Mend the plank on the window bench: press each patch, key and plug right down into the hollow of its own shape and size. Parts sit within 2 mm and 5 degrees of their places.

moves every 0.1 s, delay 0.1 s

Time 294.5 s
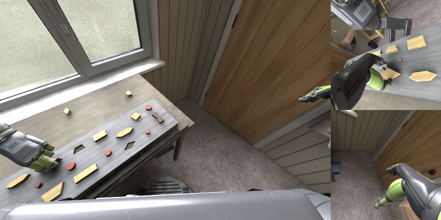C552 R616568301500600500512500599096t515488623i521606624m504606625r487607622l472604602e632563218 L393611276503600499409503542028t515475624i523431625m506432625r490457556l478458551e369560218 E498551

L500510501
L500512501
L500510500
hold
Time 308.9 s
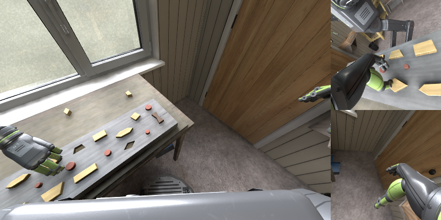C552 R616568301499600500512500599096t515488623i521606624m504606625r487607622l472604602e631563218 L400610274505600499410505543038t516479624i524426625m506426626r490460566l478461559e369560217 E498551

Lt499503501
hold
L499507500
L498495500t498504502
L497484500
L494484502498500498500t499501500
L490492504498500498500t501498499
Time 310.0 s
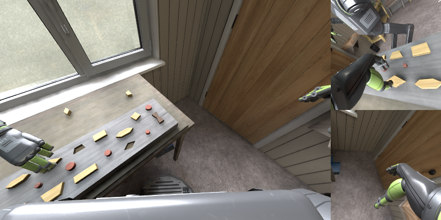C552 R616568301500600500512500599096t515488623i521606624m504606625r487607622l472604602e632563218 L396605275508600496410509543040t515481625i524426625m506426626r490460566l478461559e369559218 E498551

hold
hold
L506502499
L511504498501500501500
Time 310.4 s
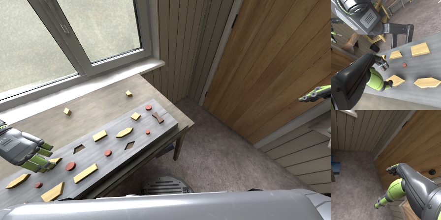C552 R616568301500600500512500599096t515488623i521606624m504606625r487607622l472604602e632563218 L396605275508600496410509543040t515480624i524426625m506426626r490460566l478461559e369559218 E498551

L513505497
L512505497501500500500
L507506498501500500500
L502506500
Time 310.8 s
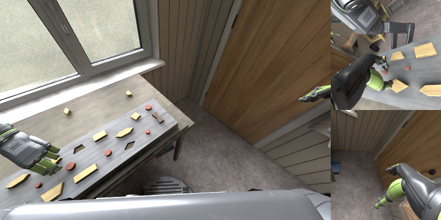C552 R616568301500600500512500599096t515488623i521606624m504606625r487607622l472604602e632563218 L401608273507600497410507543040t515480624i524426625m506426626r490460566l478461559e369559217 E498551

L499506501
L498506502
L499506501
L499507501
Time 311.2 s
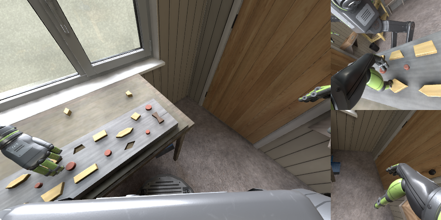C552 R616568301500600500512500599096t515488623i521606624m504606625r487607622l472604602e631563218 L401610274507600498410507543039t515480624i524426625m506426626r490460566l478461559e369559216 E498551

L499508501
L498509501
L498509500t499502501
hold
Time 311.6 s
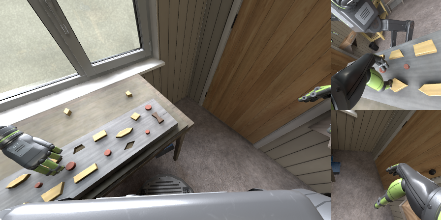C552 R616568301499600500512500599096t515488623i521606624m504606625r487607622l472604602e631563218 L400610274505600499410505543038t516478624i524426625m506426626r490460566l478461559e369559217 E498551

Lt498503501
Lt498504501
L499506500
L499495500t498505501e501505500
L498484501
L491485504499500498500t500501500
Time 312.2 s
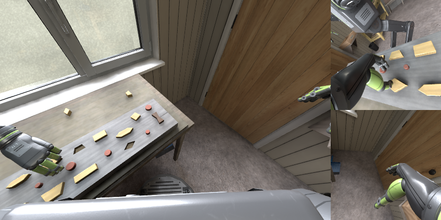C552 R616569301500600500512500599096t515488623i521606624m504606625r487607622l472604602e632563218 L400609274506600498410506543041t514482625i524426625m506426626r490460566l478461559e369561216 E498551

L484493506498500498500t501499500
L488498505t501498500
hold
hold
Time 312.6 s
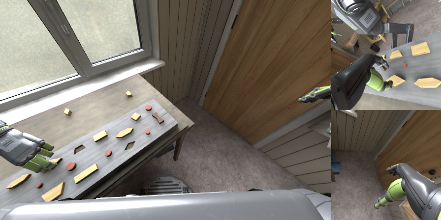C552 R616569301500600500512500599096t515488623i521606624m504606625r487607622l472604602e631563218 L396606275508600496410509543040t515481625i524426625m506426626r490460566l478461559e369560218 E498551

hold
L498500502500500501500t500507500i500493501m500493500
L496500502501500502500
L494500503502500504500i500494500
L493501503502500504500
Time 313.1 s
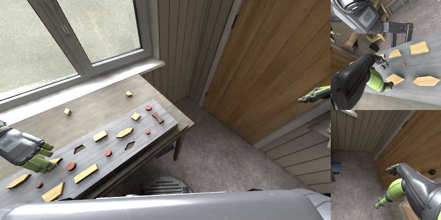C552 R616569301500600500512500599096t515488623i521606624m504606625r487607622l472604602e631563218 L395606275506600497410506543052t515486625i524420626m506419626r490460566l478461559e369560218 E498551

L494501502502500504500
L495501502
L497500502501500502500
hold
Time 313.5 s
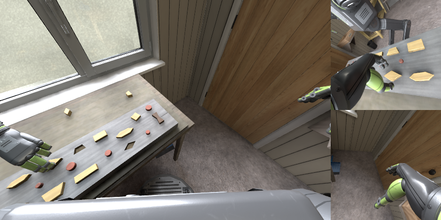C552 R616569301500600500512500599096t515488623i521606624m504606625r487607622l472604602e631563218 L392607276501600500410501543054t515487625i524418625m506419626r490460566l478461559e369560218 E498551

L501500501500500500500
hold
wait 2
L500503501
L500506501
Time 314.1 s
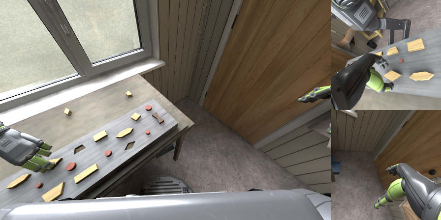C552 R616569301500600500512500599096t515488623i521606624m504606625r487607622l472604602e631563218 L392607276500600500410500543054t515487625i524418625m506419626r490460566l478461559e369560217 E498551

L500509502
L500510502
L499510501
L499509501
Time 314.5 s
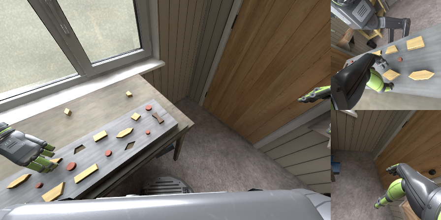C552 R616569301500600500512500599096t515488623i521606624m504606625r487607622l472604602e631563218 L392610277501600500410500543054t515487625i524418625m506419626r490460566l478461559e369560218 E498551

L500507501
L501505501
hold
hold
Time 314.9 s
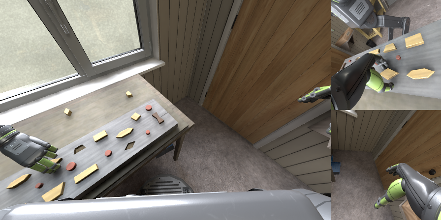C552 R616569301500600500512500599096t515488623i521606624m504606625r487607622l472604602e631563218 L392614277500600500410500543054t515488625i524418625m506419625r490460566l478461559e369560218 E498551

Lt500493500i499505500m500505500
hold
Li500505500m500505500
Lt500495500i500505500m500505500
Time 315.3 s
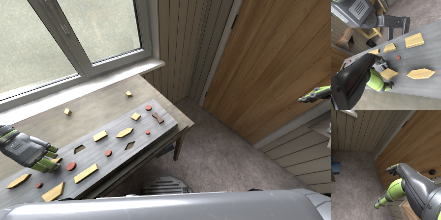C552 R616569301500600500512500599096t515488623i521606624m504606625r487607622l472604602e631563218 L392614277500600500410500543046t515484625i523422625m506423625r490460566l478461559e369560218 E498551

Lt500495500i500505500m500505500
Li500505500m500505500
Lt500495500i500505500m500502500
Lt500494500i500499500m500500499
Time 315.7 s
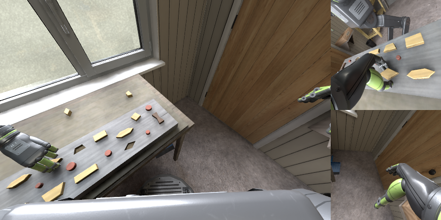C552 R616569301500600500512500599096t515488623i521606624m504606625r487607622l472604602e631563218 L392614277500600500410500543038t515481625i524427626m506428626r490460566l478461559e369560218 E498551

L499501501t500494500i500499500
Lt500493500
Lt500493499
Lt500492499m500499500
Lt500492499
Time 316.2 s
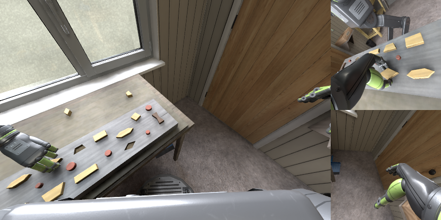C552 R616569301500600500512500599096t515488623i521606624m504606625r487607622l472604602e631563218 L392614277500600500410500543034t515475625i524426626m506426625r490460566l478461559e369560218 E498551

Lt500499499
Lt501486496i499508498m500507498r500500499l501500499
Lt503473490i498516496m500513496r500500497l501500497
Lt505463484i498520494m499518494
Lr500500497
Li498519495r500500497l500500498
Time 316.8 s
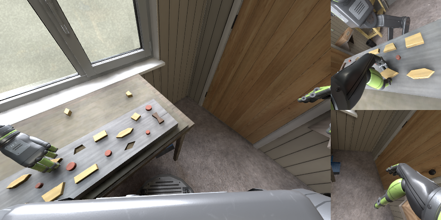C552 R616569301500600500512500599096t515488623i521606624m504606625r487607622l472604602e631563218 L392614277500600500410500543029t515472624i523428625m506428624r490460564l479461557e369560218 E498551

Lt504465485l500500498
Lr500500497l501499498
Lr500500497l501499498
hold
Lr500499497l500500498
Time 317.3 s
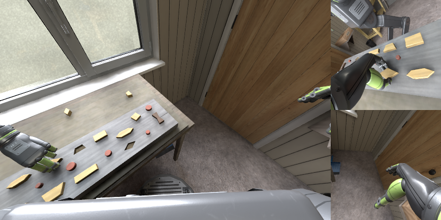C552 R616569301500600500512500599096t515488623i521606624m504606625r487607622l472604602e631563218 L392614277500600500410500543028t515472624i523428625m506428624r490460559l479460554e369560218 E498551

hold
L501500500
L501499500r499499499l500499499
L502498500
L503496499
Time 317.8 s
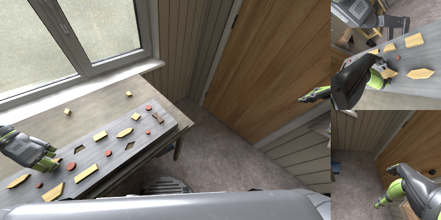C552 R616569301500600500512500599096t515488623i521606624m504606625r487607622l472604602e632563217 L392614276500600500410500543028t514472624i523428625m506428624r490459557l479459552e369560218 E498551

L503495499r500498499
L503493499
L503490499
L503487499
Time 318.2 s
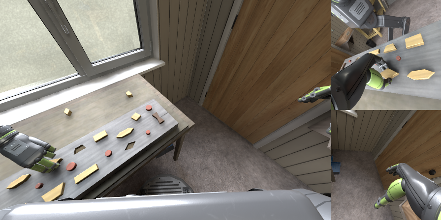C552 R616568301500600500512500599096t515488623i521606624m504606625r487607622l472604602e632563217 L392613276500600501410500543028t514472624i523428625m506429625r490457556l478459551e370560217 E498551

L503486500
L502486500
L501488500
L500493501
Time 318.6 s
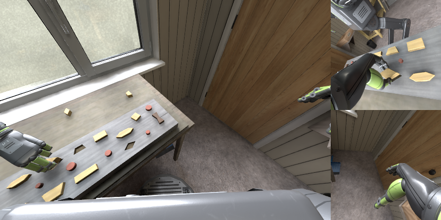C552 R616569301500600500512500599096t515488623i521606624m504606625r487607622l472604602e631563218 L393608276500600500410500543028t514472624i523428625m506429625r490457556l478459551e369560217 E498551

L500497501
hold
hold
hold
L499503502500500499500
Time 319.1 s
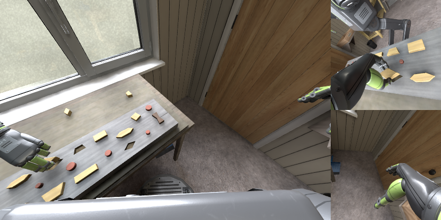C552 R616569301500600500512500599096t515488623i521606624m504606625r487607622l472604602e632563218 L393607276501600500410500543028t514472624i523428625m506429625r490457556l478459551e369560217 E498551

L498506503500500498500e500504501
L498507503
L499505503500500499500
hold
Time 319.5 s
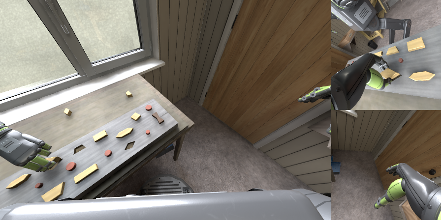C552 R616569301500600500512500599096t515488623i521606624m504606625r487607622l472604602e631563218 L392608276502600500410502543028t514472624i523428625m506429625r490457556l478459551e369561217 E498551

L500501501
hold
hold
L500501501
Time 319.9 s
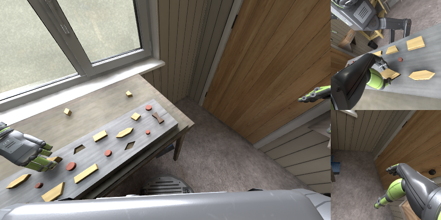C552 R616568301500600500512500599096t515488623i521606624m504606625r487607622l472604602e632563218 L392609277503600500410502543028t514472624i523428625m506429625r490457556l478459551e369560218 E498551

L499502501
L499504501499499499500
L500506501
L501506501500500500500
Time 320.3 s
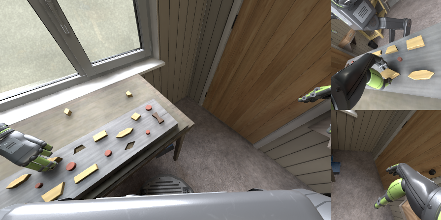C552 R616568301500600500512500599096t515488623i521606624m504606625r487607622l472604602e632563218 L392611277503600500410503542028t514472624i523428625m506429625r490457556l478459551e369560218 E498551

L500507501
L500509501
L500511501
L500511501
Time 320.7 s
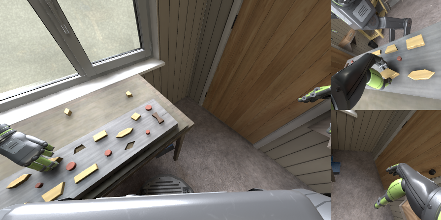C552 R616569301500600500512500599096t515488623i521606624m504606625r487607622l472604602e631563218 L392612277504600500410503542028t514472624i523428625m506429624r490457556l478459551e369560218 E498551

hold
R499499502
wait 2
L500510501
hold
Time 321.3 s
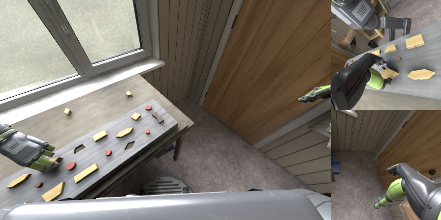C552 R616569301499600500512500599096t515488623i521606624m504606625r487607622l472604602e631563218 L391612277504600500410503543028t515472624i523429625m506429624r490457556l478459551e369560219 E498551

L500511502
hold
L500511501
hold
hold
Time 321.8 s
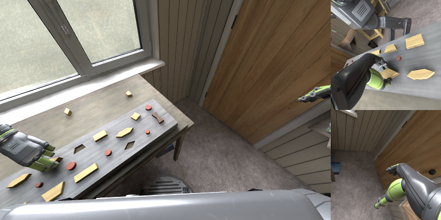C552 R616569301499600500512500599096t515488623i521606624m504606625r487607622l472604602e631563219 L391613277504600500410503543028t515472624i523429625m506429624r490457556l478459551e368560219 E498551

L500508502t502481494i499509498m500508498
L500505502t500499500i500501500m500501500
L500503501t500502500i500498500m500498500
L500499501t500504500i500496500m500496500
L500492501
